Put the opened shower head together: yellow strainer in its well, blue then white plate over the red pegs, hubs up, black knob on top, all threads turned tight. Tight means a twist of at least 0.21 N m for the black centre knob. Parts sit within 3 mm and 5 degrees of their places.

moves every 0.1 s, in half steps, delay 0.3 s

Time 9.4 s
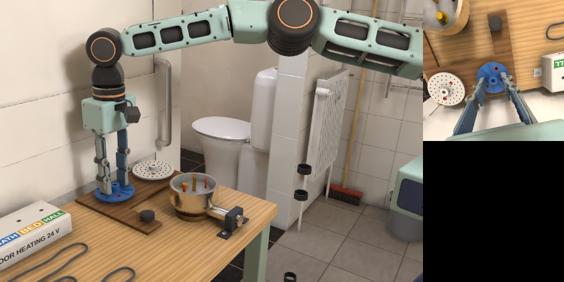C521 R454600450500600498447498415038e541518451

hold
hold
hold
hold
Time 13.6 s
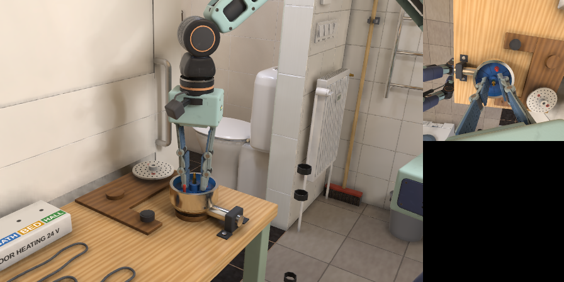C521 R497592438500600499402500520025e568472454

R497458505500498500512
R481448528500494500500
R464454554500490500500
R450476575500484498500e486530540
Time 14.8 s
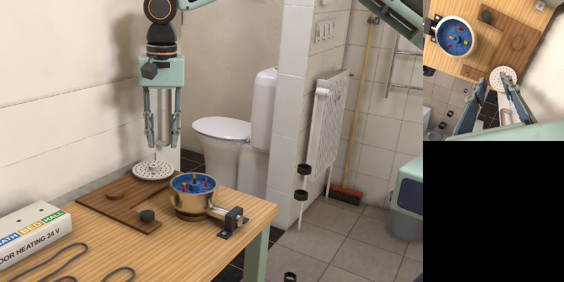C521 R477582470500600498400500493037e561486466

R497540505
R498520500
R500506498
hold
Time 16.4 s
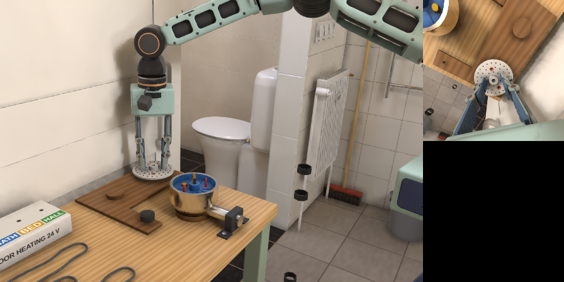C521 R471600478499600499402499481037e554502470

hold
hold
hold
hold
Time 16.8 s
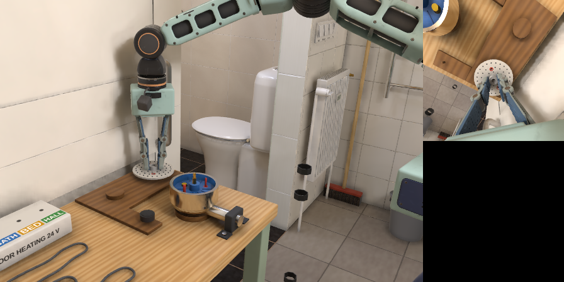C521 R471600477499600499402499481020e554502470

R500480500
R500458500500496500500
R502434498500480500500
R505422493500460498500
R517424474500436498500
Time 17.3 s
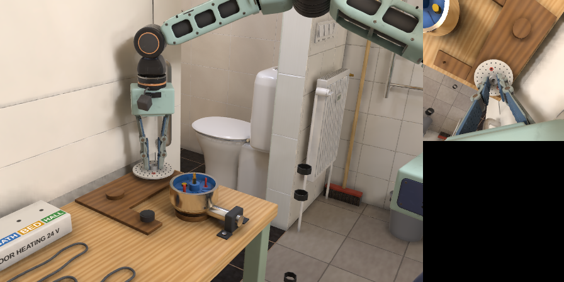C521 R471599477499600499402499481019e554501470

R530440457500416498500
R541464441500406498500e537456509
R547486431500406498500e535464511
R548498427500406498500e530468508
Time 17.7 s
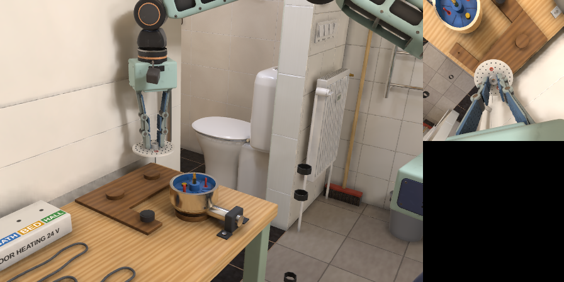C521 R473584475499600499411499454019e558493469

R548500425498406498500
R550500425498406498500
R548502427498408498500
R547502431500412498500e516490509
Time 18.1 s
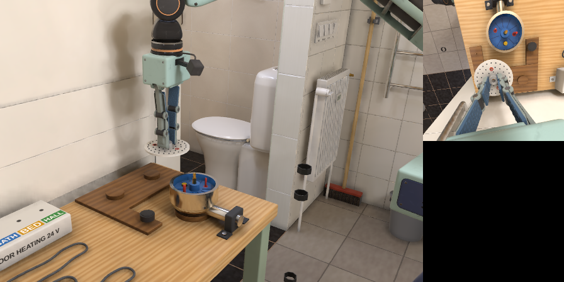C521 R482579461499600500463500407019e566484471

R541504439500422498500
R530510455498446498500
R517516474498472498500
R510512488
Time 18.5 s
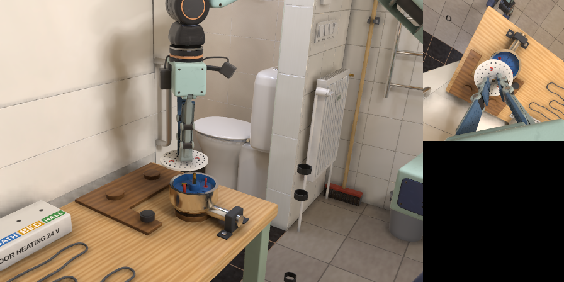C521 R493579445499600500531500405019e571479472

R504504497500498500500
R500500500
hold
hold
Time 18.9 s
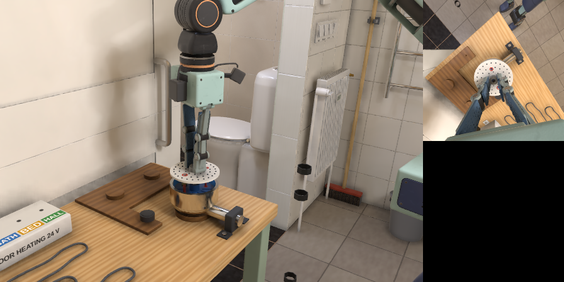C521 R497582438500600499555500416019e571479473

hold
R500506502
R498514502
R498524502
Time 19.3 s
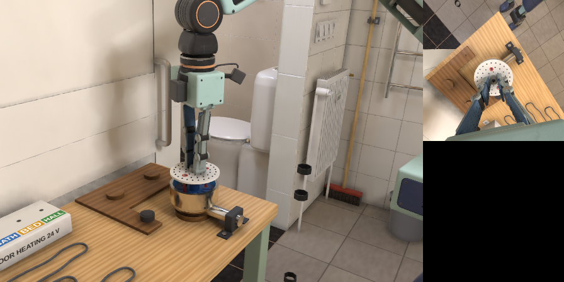C521 R497582438500600499555500417019e571479473

R500526500
R502522498
R500514500
R500508500
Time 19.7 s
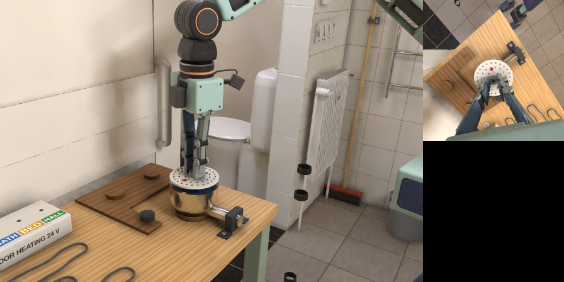C521 R497585439500600499555500416019e570481473

hold
hold
R500504500500500500510
R500504500500500500506
hold
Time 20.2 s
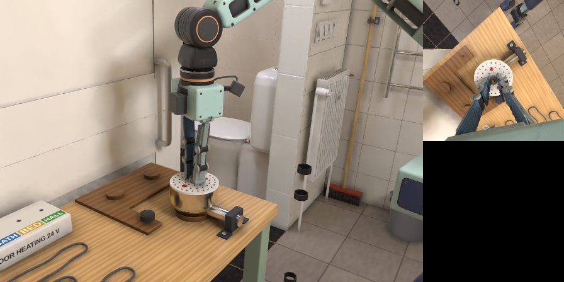C521 R497588438499600499555500416019e569482473

hold
hold
hold
R495480497500494500500
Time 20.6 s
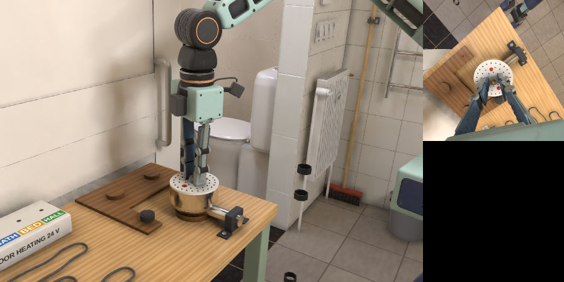C521 R497588438499600499555500416025e569482473

R484464491500486500519
R456468474500464500500
R428484458500444500500e443552481
R414506450500434500500
R419526451500432500500
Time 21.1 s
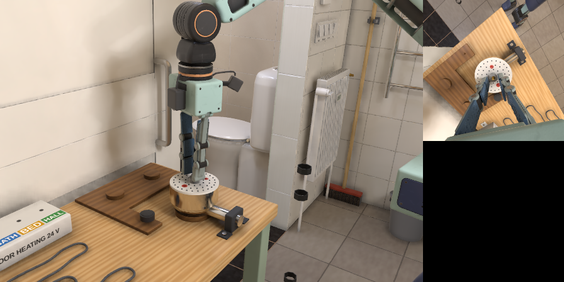C521 R496584438499600500559500419027e569481472

R442550465500432500500
R467568480500440502500
R487560495500460502500
R496540499500482502500
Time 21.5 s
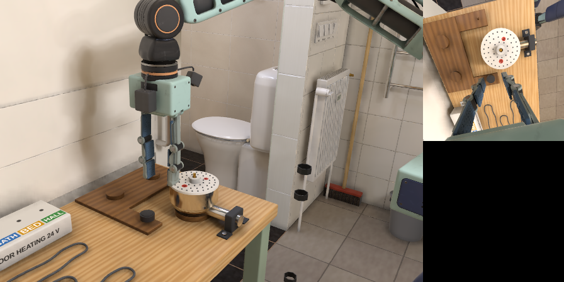C521 R479584428500600499589499454045e555495466

R500520500500494502500
hold
hold
hold
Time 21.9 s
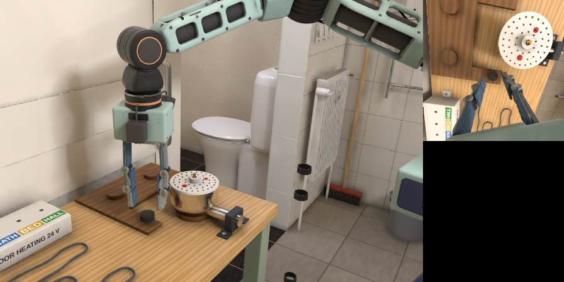C521 R475596426500600499599499483044e550504464

R498510502
R499522504
R498528502
R500524500e497516507
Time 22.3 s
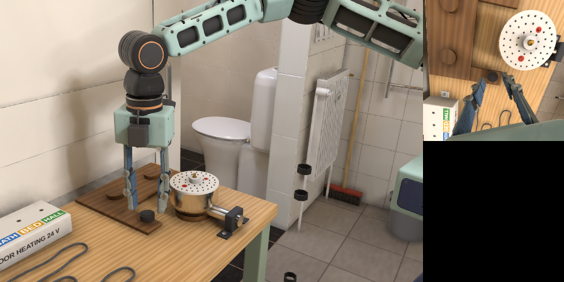C521 R475597426500600499599500484045e550504464

hold
R500504500
hold
R500500500500500500460
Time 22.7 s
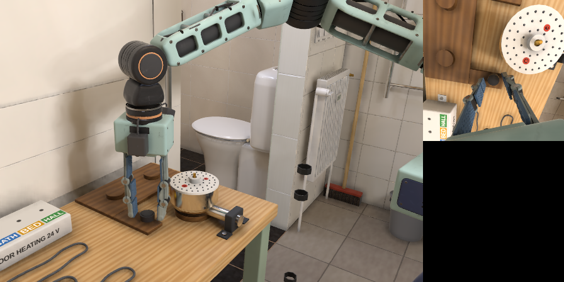C521 R474602426500600499599500484044e549507465

R500500500500500500460
R500500500500500500460
R500500500500500500467
hold
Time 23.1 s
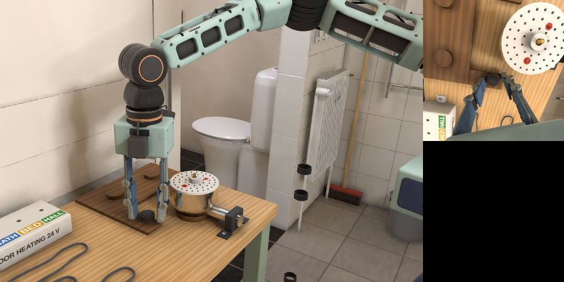C521 R474602426500600499599500484039e549507465

hold
hold
hold
R500478500
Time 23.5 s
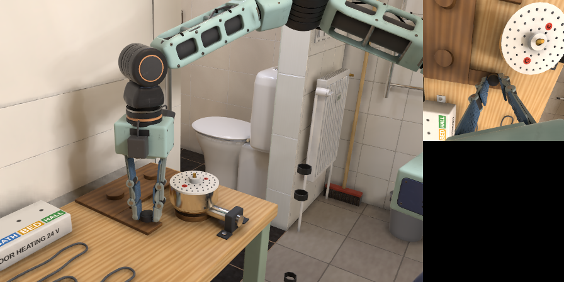C521 R474602426500600499599500484027e549507465

R500456500500494500500
R500438500500472500500
R500432500500448500500
R500428500500422498500e509488506
R504430501500404498500e510492510
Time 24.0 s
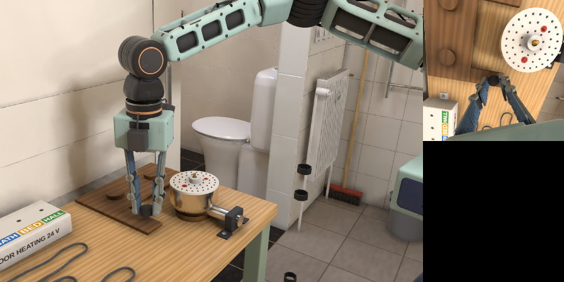C521 R475598426500600499599500486027e550505465

R523450514500398498500e520488527
R546470525500398500500e534484548
R560486533500396500500e543488561
R564496534500396498500e543496563
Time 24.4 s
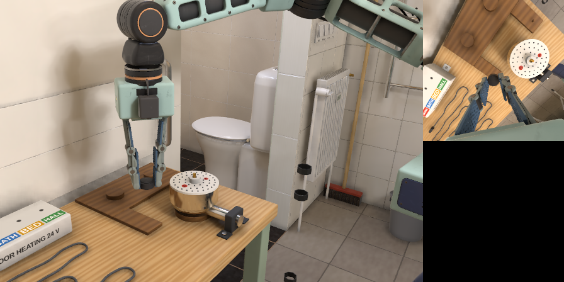C521 R475583426500600499592501539027e552501466

R564502532500400498500e543504561
R560506533500408498500
R546512525500434498500
R529516514498464498500
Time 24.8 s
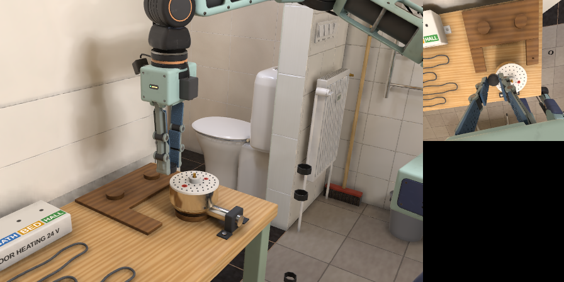C521 R487578433499600500538501592027e561498478

R513512505500486498500
R505504503500496498500
hold
hold
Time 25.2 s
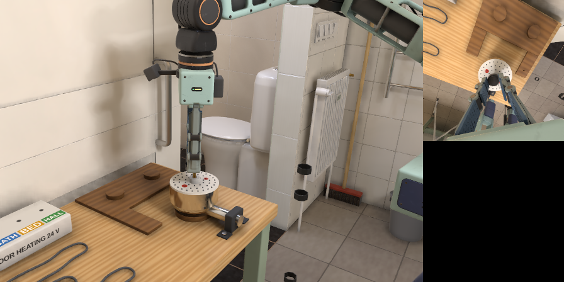C521 R497580438499600499490501599027e568499488

R500502502
R499506504502504502500
R499510504502518502500
R500510502500532500500
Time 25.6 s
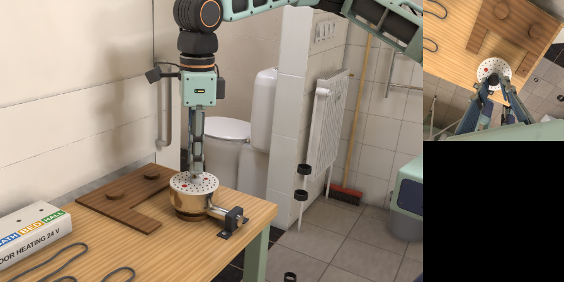C521 R497581438499600499488501599027e568500488

R500510500498538500500e500500500
R500508500500544498500e498500498
R500506500500570500500e500486492
R500506502500596500500
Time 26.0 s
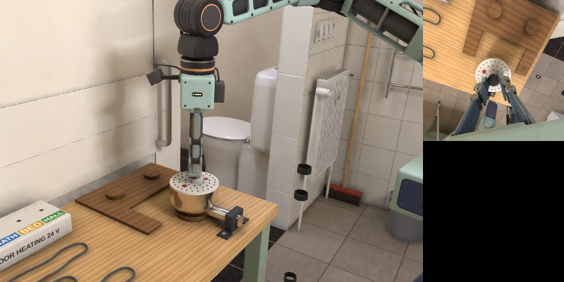C521 R497583439499600500500500600027e569499488

R500506502500610500500
R500506502500612500500e503474483
R500506502500612500500
R501504504500614500500
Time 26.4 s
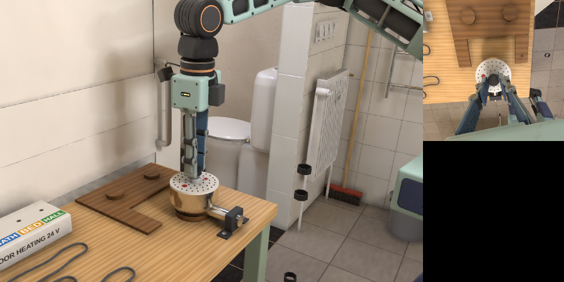C521 R497583439499600500549501587027e569496486

R501504504500614500500
R501504504500614500500e505470476
R501504504500614500500
R501502504500614500500
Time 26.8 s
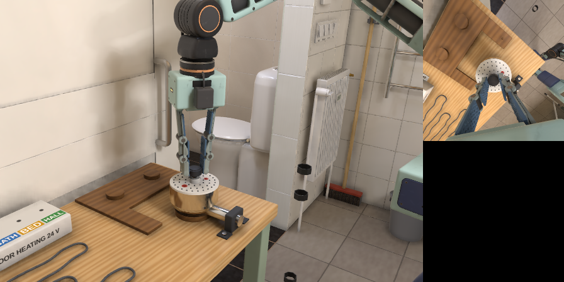C521 R497583439499600499597501523027e570489481

R501502506500612500500e504472471
R501502506500612500500
R499502506500614500500e502474469
R499500506502614500500
